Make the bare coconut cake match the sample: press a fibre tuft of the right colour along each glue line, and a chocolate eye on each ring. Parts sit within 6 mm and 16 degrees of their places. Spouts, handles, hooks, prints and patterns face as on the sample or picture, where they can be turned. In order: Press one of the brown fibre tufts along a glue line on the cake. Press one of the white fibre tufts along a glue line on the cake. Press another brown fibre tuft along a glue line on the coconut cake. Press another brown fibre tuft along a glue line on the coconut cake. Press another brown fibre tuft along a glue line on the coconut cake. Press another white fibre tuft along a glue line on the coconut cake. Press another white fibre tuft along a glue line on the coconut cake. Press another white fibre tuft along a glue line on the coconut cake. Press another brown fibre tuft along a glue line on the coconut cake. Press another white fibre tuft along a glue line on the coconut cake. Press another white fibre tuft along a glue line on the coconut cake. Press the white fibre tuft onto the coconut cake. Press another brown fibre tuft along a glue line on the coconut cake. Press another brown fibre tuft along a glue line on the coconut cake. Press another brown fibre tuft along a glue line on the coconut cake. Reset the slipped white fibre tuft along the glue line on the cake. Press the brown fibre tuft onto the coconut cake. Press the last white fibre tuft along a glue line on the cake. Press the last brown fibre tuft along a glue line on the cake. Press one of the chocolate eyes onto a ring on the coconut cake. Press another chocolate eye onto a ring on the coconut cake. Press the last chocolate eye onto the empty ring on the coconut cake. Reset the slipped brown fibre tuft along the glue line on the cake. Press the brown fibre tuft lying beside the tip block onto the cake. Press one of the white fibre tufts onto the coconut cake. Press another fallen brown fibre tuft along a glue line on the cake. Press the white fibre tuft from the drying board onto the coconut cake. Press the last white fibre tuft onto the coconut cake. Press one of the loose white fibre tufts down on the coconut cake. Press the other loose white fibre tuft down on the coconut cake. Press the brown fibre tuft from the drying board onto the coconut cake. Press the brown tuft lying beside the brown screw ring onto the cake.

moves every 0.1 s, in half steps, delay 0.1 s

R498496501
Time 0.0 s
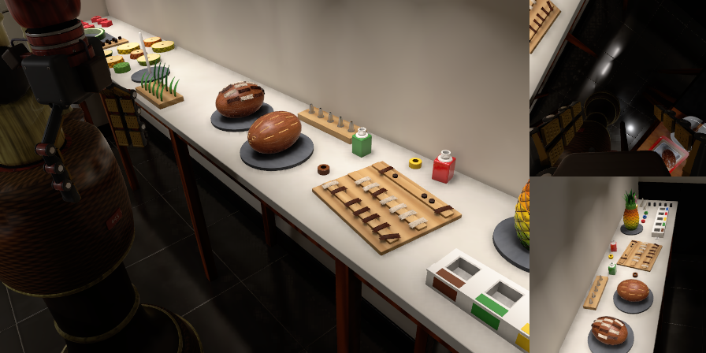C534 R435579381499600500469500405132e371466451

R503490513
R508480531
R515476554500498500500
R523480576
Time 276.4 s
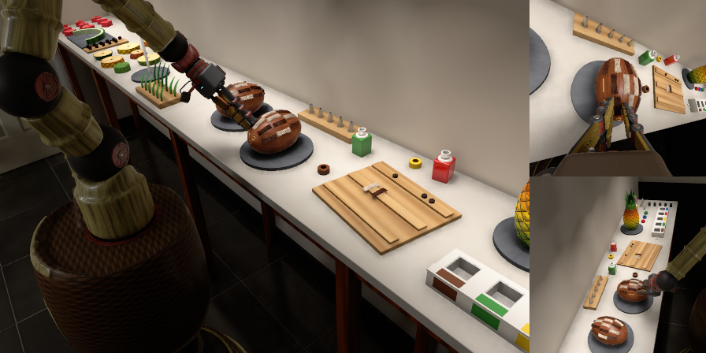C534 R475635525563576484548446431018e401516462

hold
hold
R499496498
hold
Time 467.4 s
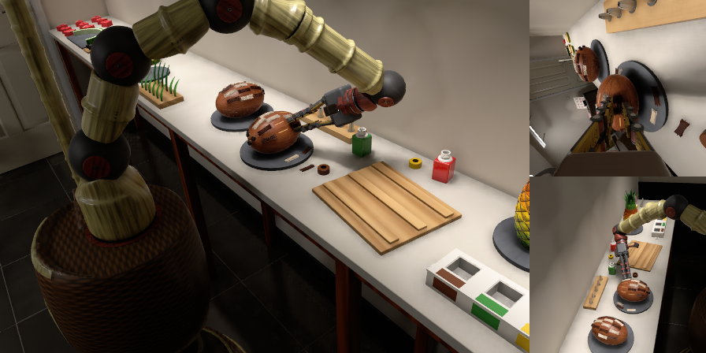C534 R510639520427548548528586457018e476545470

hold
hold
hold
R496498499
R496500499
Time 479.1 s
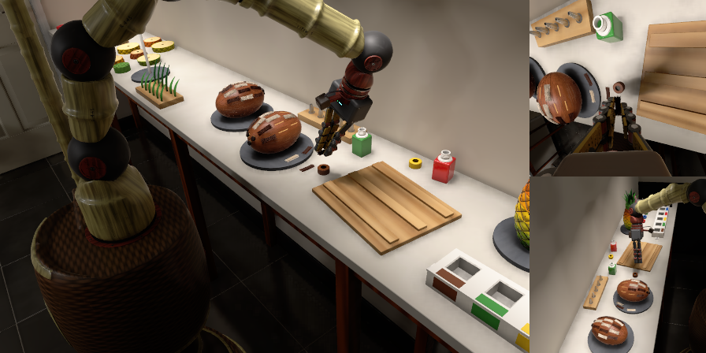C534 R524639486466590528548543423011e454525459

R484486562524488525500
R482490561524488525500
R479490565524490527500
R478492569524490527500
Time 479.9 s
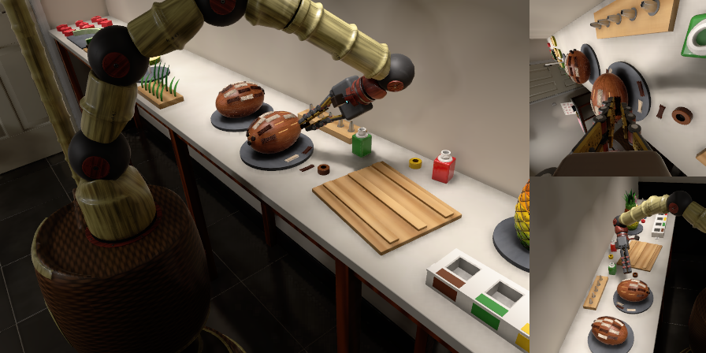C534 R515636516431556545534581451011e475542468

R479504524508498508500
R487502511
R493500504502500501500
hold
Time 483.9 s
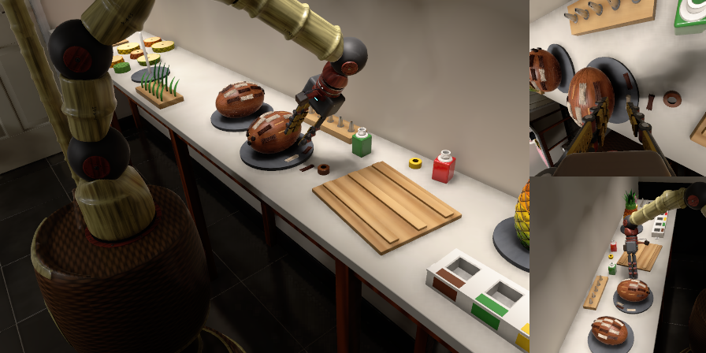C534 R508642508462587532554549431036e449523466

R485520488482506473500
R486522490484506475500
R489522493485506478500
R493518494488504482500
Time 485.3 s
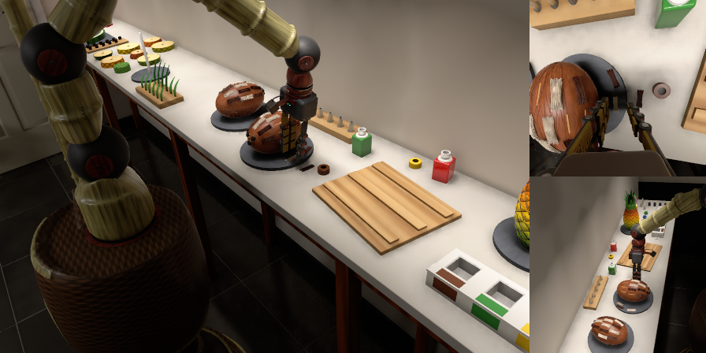C534 R504651506487598517558522421036e435519467

hold
R499498498
hold
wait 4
R499510498502500501500
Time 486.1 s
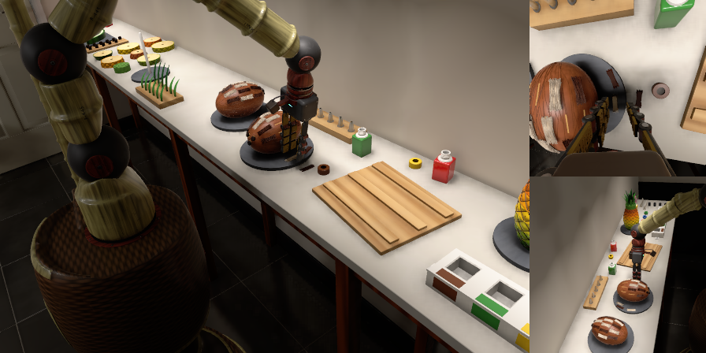C534 R505651506487598517558522421036e435519467

R499522496
R499522496
R498514499
hold
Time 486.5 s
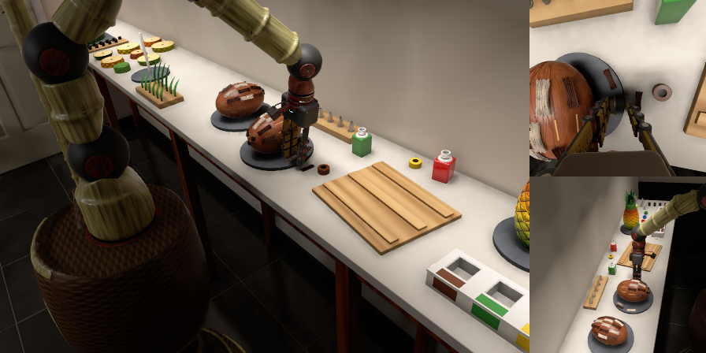C534 R505655506487597518558522421036e437520467

hold
hold
hold
R498500499
hold
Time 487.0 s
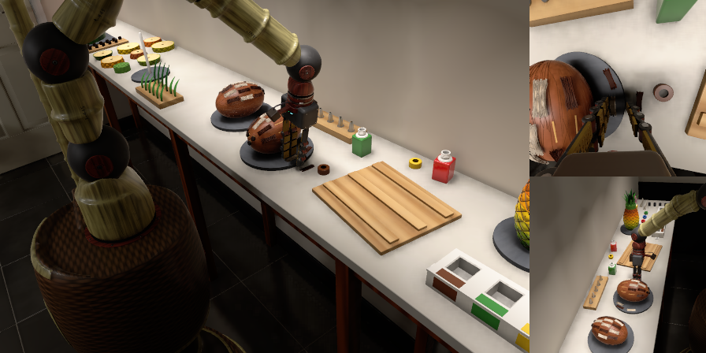C534 R504655506487597518558522421036e437520468

R499500498
R499500498
hold
R498500499
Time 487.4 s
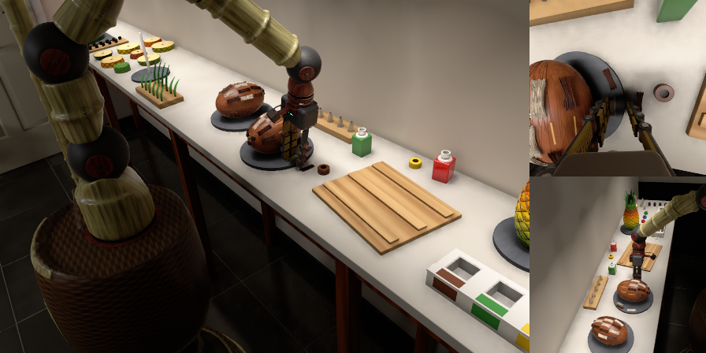C534 R504656506487597518558522421036e438521468

hold
hold
R499498498
R498500499
R498500499
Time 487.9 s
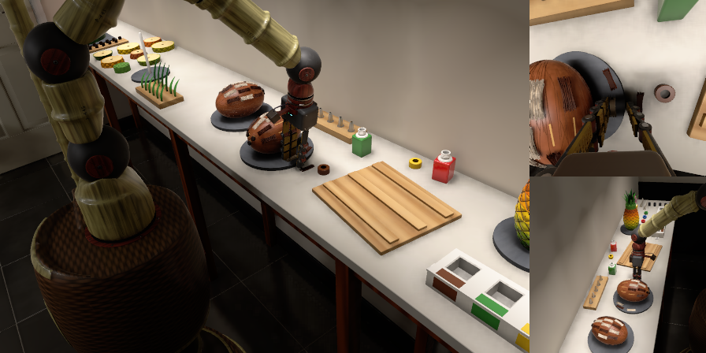C534 R504657506487597518558522421036e438521468

R500500500
R499498498
hold
hold
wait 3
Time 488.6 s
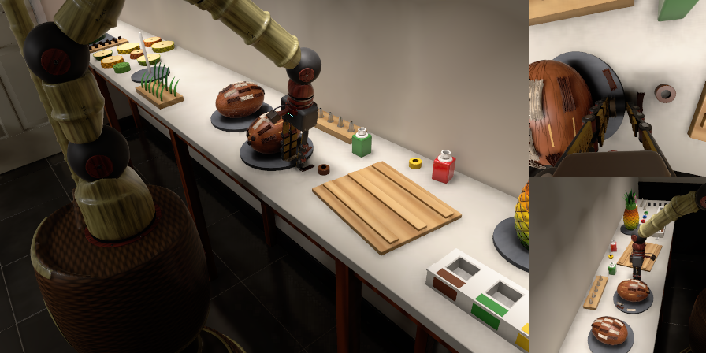C534 R504657506487597518557522421036e438521468

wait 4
R501496498
R501496496500498500495
R501494496499498498500
R501494496495500497493
R501492496493500494500
R502494494493500494500
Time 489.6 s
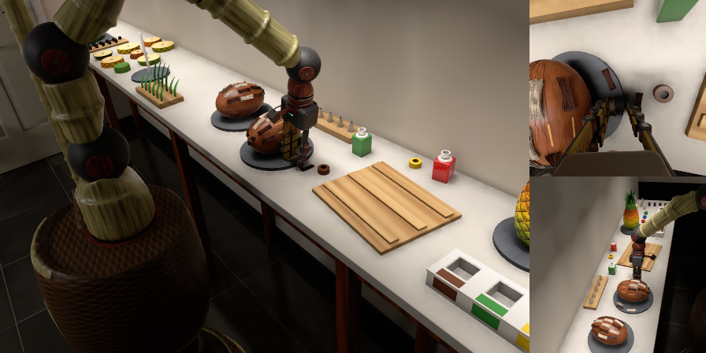C534 R505656506488598515558519421036e437520468

R501494496495500497500
R501496498495500497500
R498496499491500494500
R496494501488500491500
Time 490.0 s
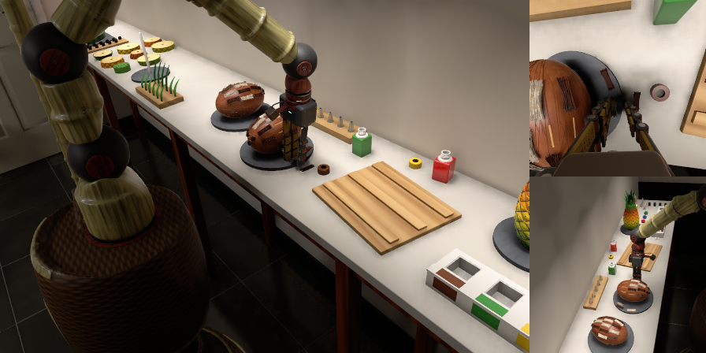C534 R505656505492599511559514420029e435520469

R496492501487500488500
R498492501487500488500
R498494501489500493500
R498496499497500497500
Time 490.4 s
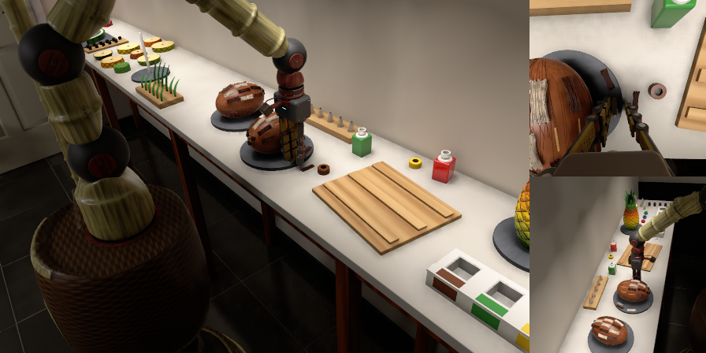C534 R505655506500600501560501420029e432519471

hold
R499498496500500500490
hold
hold
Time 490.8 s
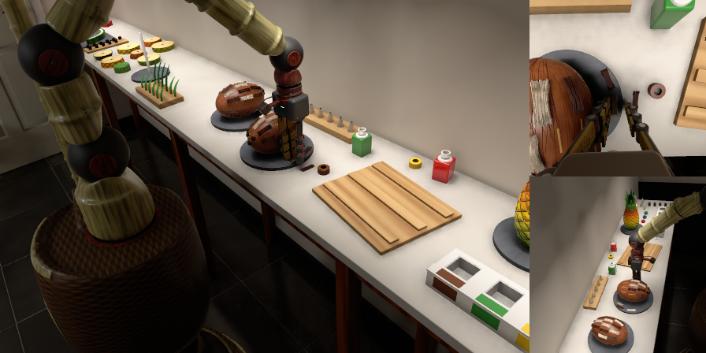C534 R505655506500600500560500420029e432519471

hold
hold
hold
hold
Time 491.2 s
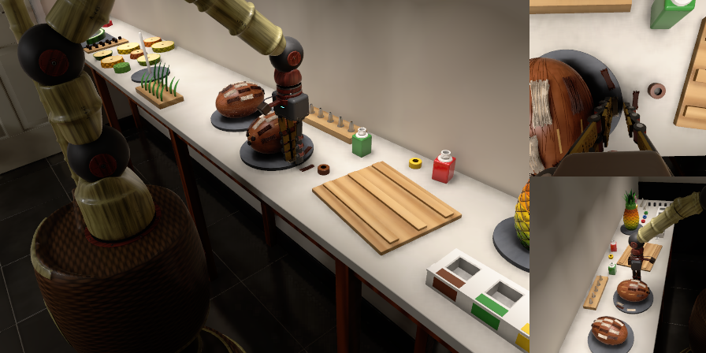C534 R505655506500600500560500420019e432519471

hold
hold
R499498498
R499500498
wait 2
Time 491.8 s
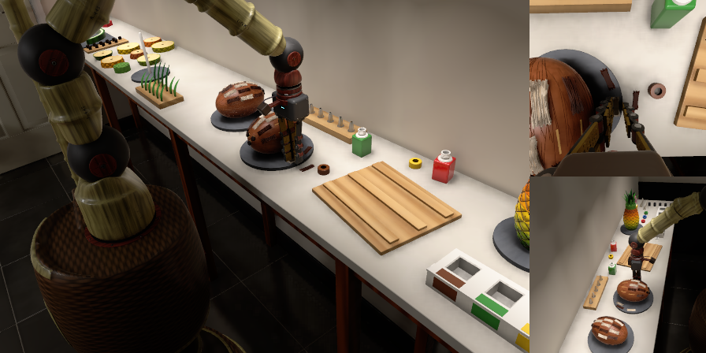C534 R504656506500600500560500420019e432519471

R501500498
hold
R499500498
R499498498
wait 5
R499496498
R499496498500500500490
hold
hold
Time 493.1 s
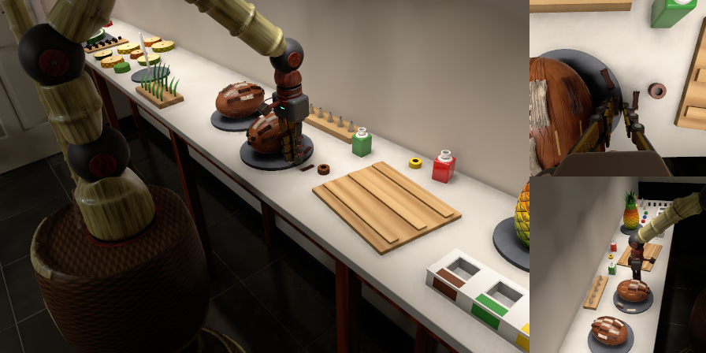C534 R504656506500600500560500420019e432519471

hold
hold
hold
hold
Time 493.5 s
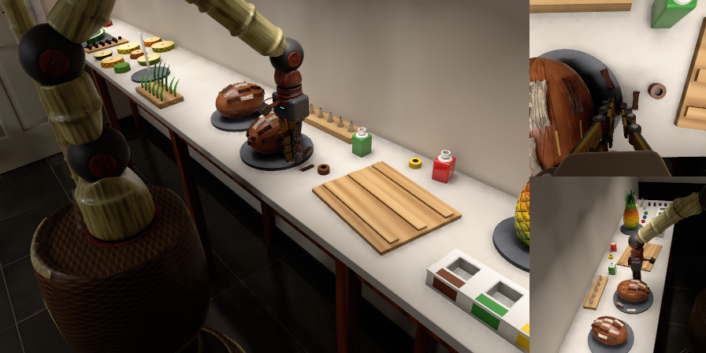C534 R505656506500600500560500420011e432519471

hold
R499496498502500501497
hold
hold
hold
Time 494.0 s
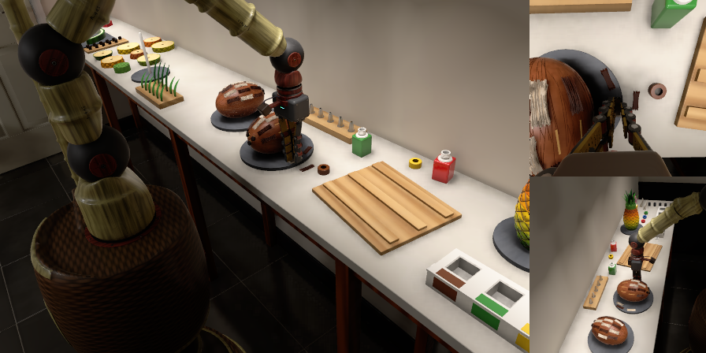C534 R504656506500600500560500420011e432519471

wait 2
R501488496
R501478496
R502466494500492500500
R502456492500480500500
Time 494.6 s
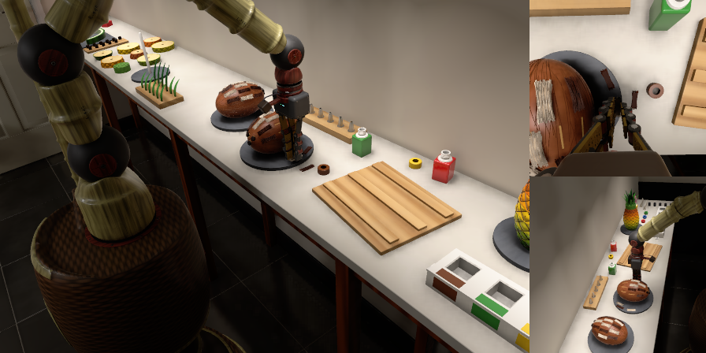C534 R505652505500600500561500421011e430517470

R508450486500472500500
R510452476500468500500
R517460467500466500500
R522468462498464499500
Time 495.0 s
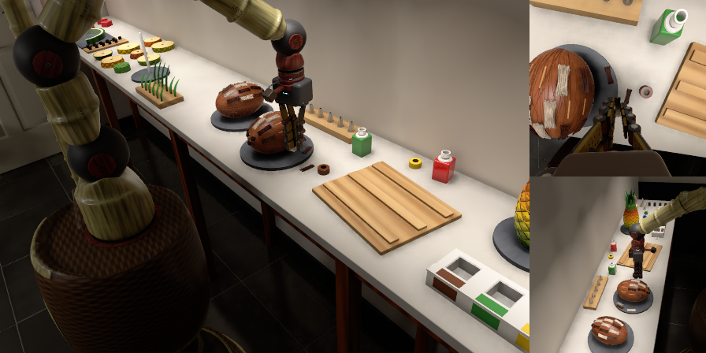C534 R507642501500600501578500438011e427515467

R525478461498462499500
R525486461500462500500
R523492459500464500500
R523494459498464499500
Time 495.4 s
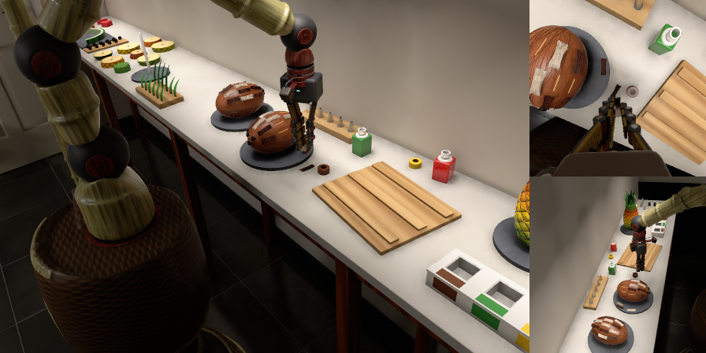C534 R513639493500600501593501462011e428514464

R525498461498462499500
R525502461501462498500
R523504460501462498500
R521504460498462499500
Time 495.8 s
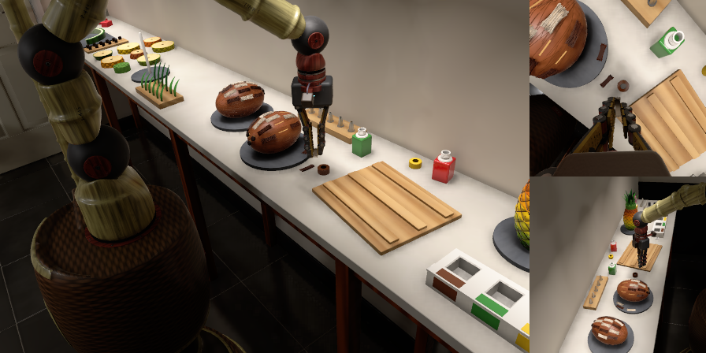C534 R518640484500600501600500490011e432515463

R523506460498462499500
R525510459500464500500
R526512457501464498500
R526516457499462498500
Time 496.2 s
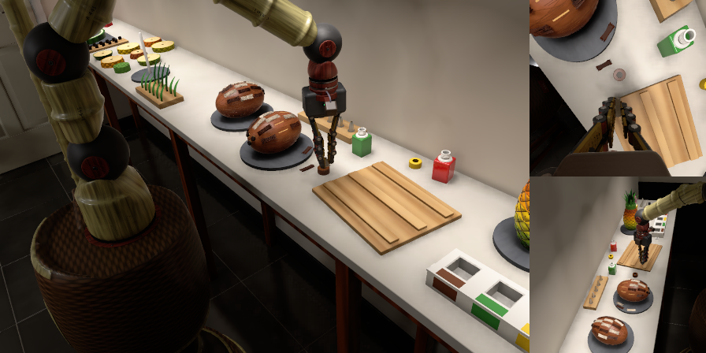C534 R524643476499600501598500518011e437517461

R523518459498466499500
R520522464498470499500
R515522475501476498500
R508518484501484498500
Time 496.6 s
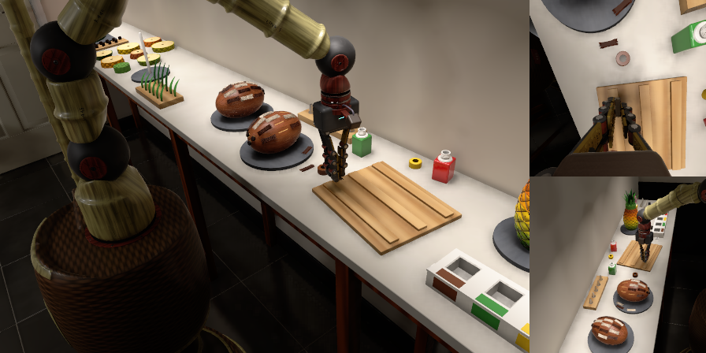C534 R529648468500600501591500540011e442520459

R502512492498492499500
hold
R498498501
R498498499501500498500
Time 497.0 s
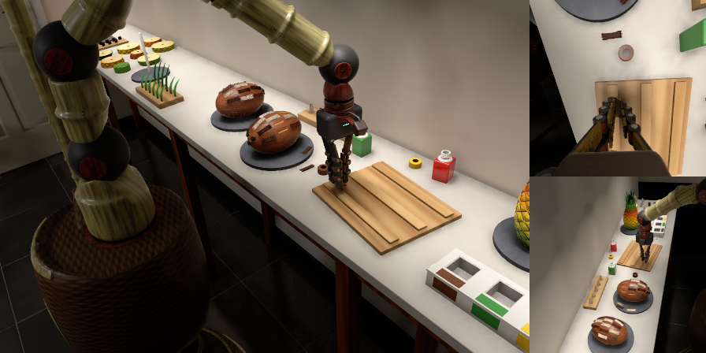C534 R529650467499600500590501544011e444520459

R498498499
hold
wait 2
R498496501
hold
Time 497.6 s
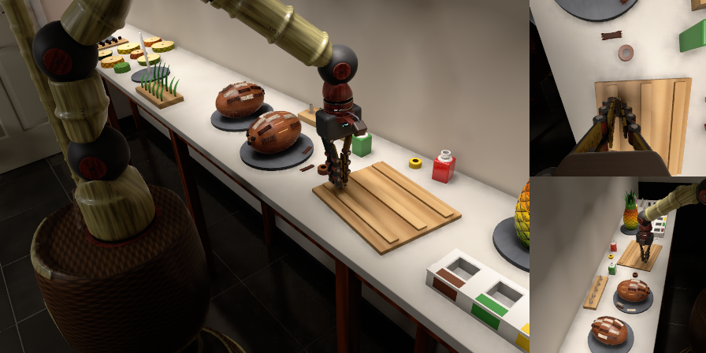C534 R529650467500600500590500544011e443520459

hold
hold
R496506501
R496514501
R496514501
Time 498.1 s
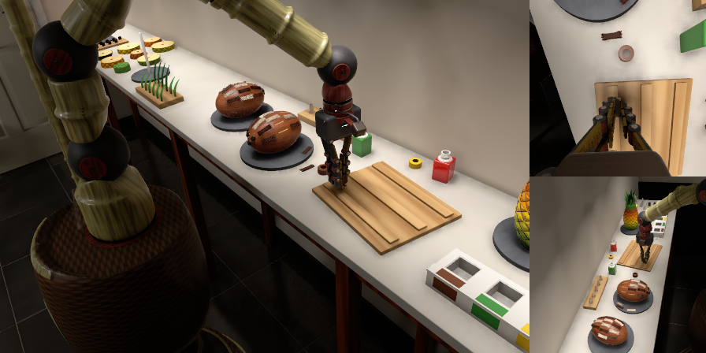C534 R529652467500600500590500544011e444521459

R498510499
R498506499
R498502499500500500504
hold
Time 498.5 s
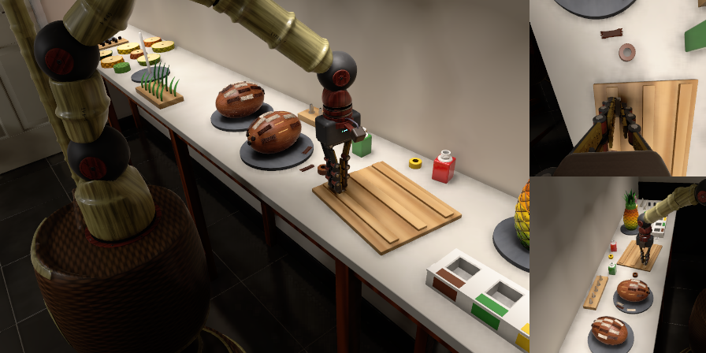C534 R529654467500600500590500544011e445522459

hold
R498496499
R498496499500500500513
hold
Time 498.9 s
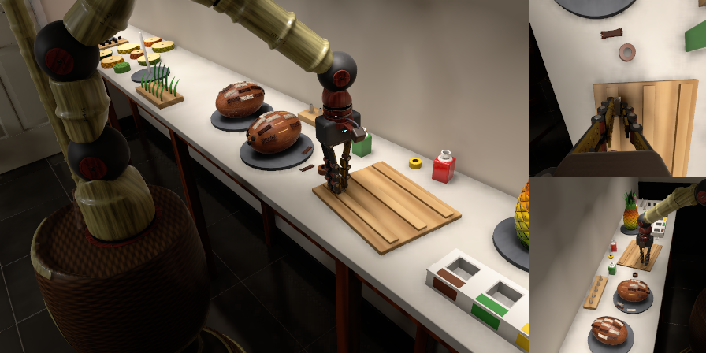C534 R529654467500600500590500544016e445522459

R498496499
hold
R498496499500500500509
hold
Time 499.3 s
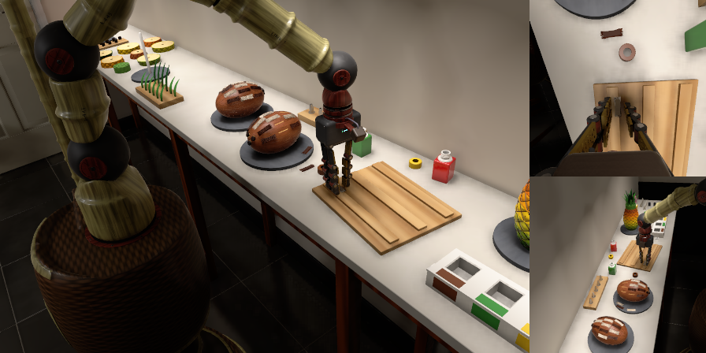C534 R529654467500600500590500544028e445522459

hold
hold
hold
R505496503
R513496507
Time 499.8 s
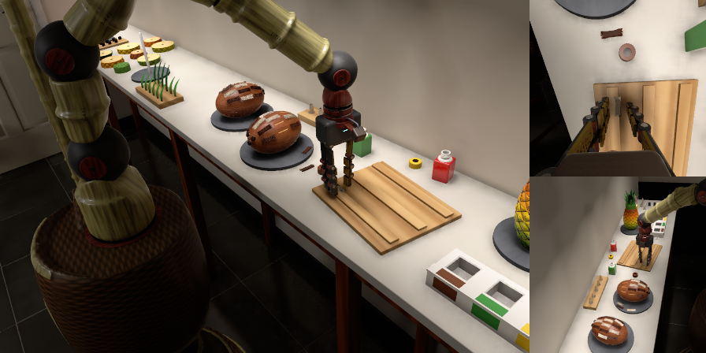C534 R530654468500600500590500544034e446522459

R513498507
R507498506
R505496503
R504494501
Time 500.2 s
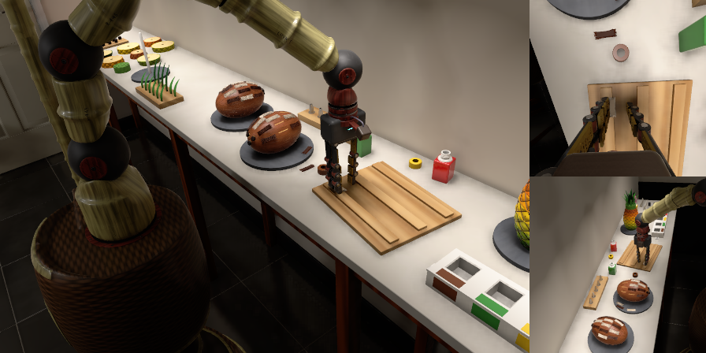C534 R532654469500600500590500544034e447523460

R504496501
R503498503
R505498503
R505496503
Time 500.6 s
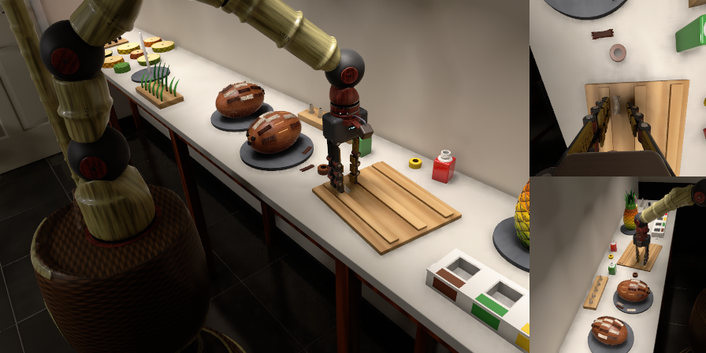C534 R533654470500600500590500544034e449523460

R505496503
R507496504
R507496504
R505496503
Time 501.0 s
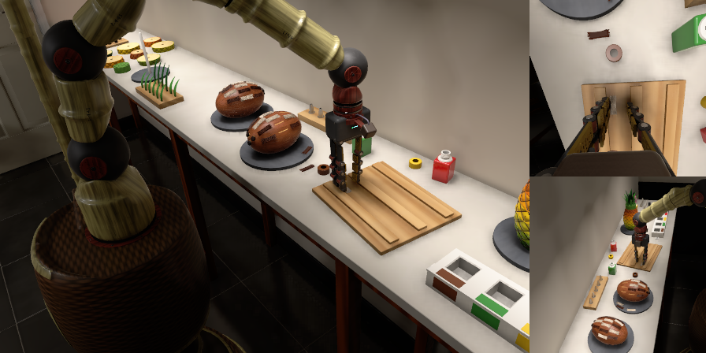C534 R535654471500600500590500544034e450524460

R501498502
R498496499
R494488498
R489482495500500500492
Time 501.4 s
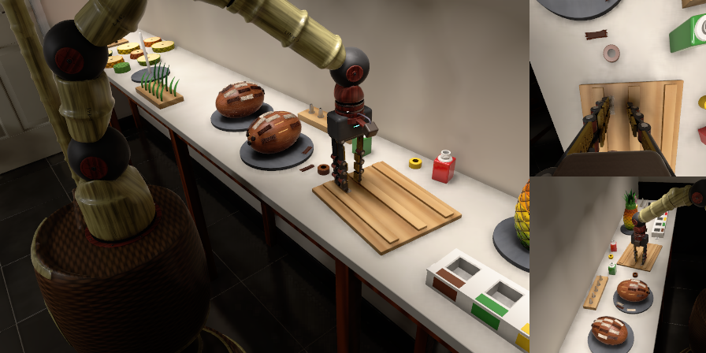C534 R536653471500600500590500544034e450524460

R484482492
R482488491
R487492495
hold
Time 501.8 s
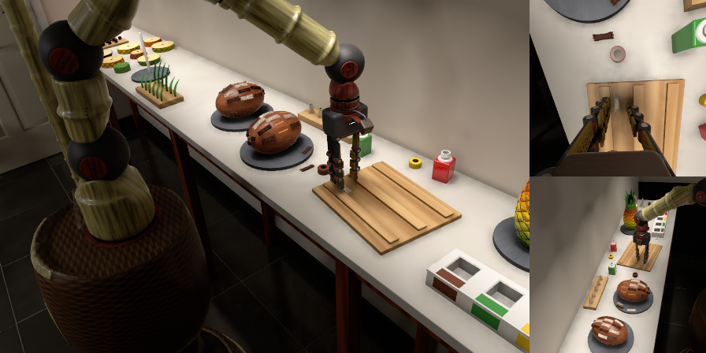C534 R533651469500600500590500544032e447522460

hold
hold
hold
R496496499
hold
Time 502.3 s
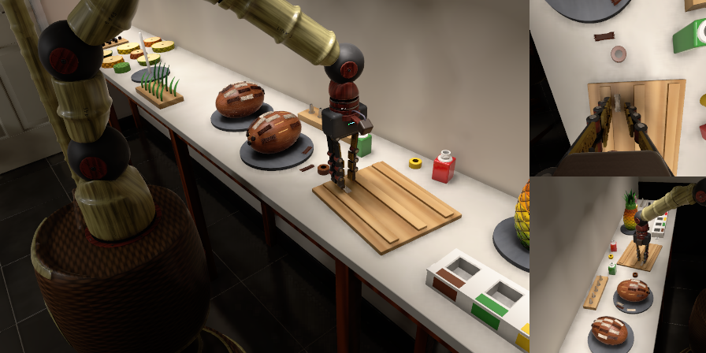C534 R533651469500600500590500544026e447522460

hold
hold
R503506503500500500482
R507514504
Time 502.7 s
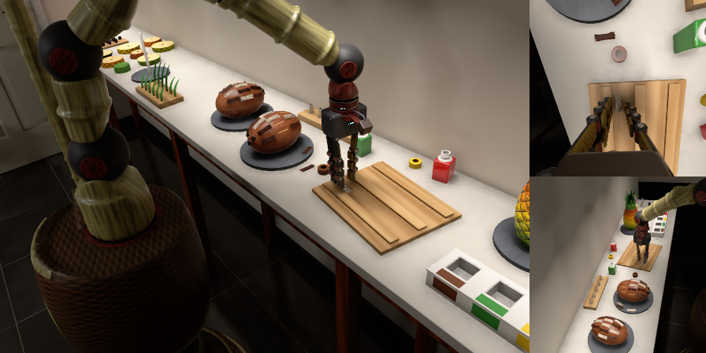C534 R533651469500600500590500544026e447522460

R503514503
R500508500
R498502499
R498502499
